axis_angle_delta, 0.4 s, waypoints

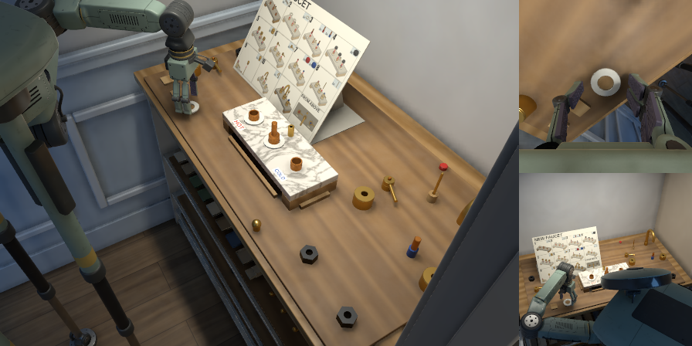R 606 -136 51, 0 0 -100, -99 -14 0, 72. Base. Camera -246 -724 838, 62 27 -73, 40 -92 0

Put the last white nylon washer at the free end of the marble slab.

position: 0.0 0.0 -1.2; rotation: -0.41 0.45 -0.80 0.8
